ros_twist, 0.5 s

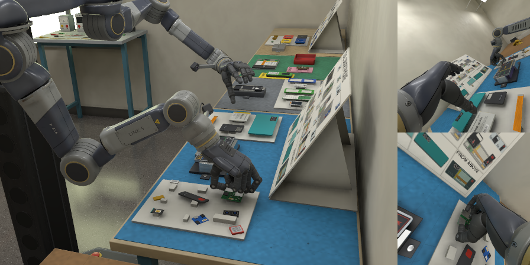R 566 -128 12, 0 0 -100, 100 0 0, 24, tips 16 20 106, 16 74 107, 6 44 72, -10 40 64, -21 39 58. L 476 303 117, 43 -64 -64, -36 53 -77, 96, tips 15 12 123, 21 -106 124, 4 -106 125, -13 -107 122, -28 -104 102. Base. Camera 749 -922 528, -29 87 -40, 95 30 -4

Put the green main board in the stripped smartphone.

right_twist: {linear: {x: -0.001, y: 0.000, z: 0.029}, angular: {x: 0.00, y: 0.00, z: 0.00}}
right_gripper: {position: 0.014}
right_thumb: {thumb_x: 0.002, thumb_y: 0.006, thumb_z: 0.000}
right_index: {index_x: 0.001, index_y: -0.008, index_z: 0.002}
right_middle: {middle_x: 0.000, middle_y: 0.000, middle_z: 0.008}
right_ring: {ring_x: 0.000, ring_y: 0.000, ring_z: 0.006}
right_little: {little_x: 0.000, little_y: -0.001, little_z: 0.006}
left_twist: {linear: {x: 0.000, y: 0.000, z: 0.000}, angular: {x: 0.00, y: 0.00, z: 0.00}}
left_gripper: {position: 0.096}
left_thumb: {thumb_x: 0.000, thumb_y: 0.000, thumb_z: 0.000}
left_index: {index_x: 0.000, index_y: 0.000, index_z: 0.000}
left_middle: {middle_x: 0.000, middle_y: 0.000, middle_z: 0.000}
left_ring: {ring_x: 0.000, ring_y: 0.000, ring_z: 0.000}
left_little: {little_x: 0.000, little_y: 0.000, little_z: 0.000}
cmd_vel: {linear: {x: 0.000, y: 0.000}, angular: {z: 0.000}}
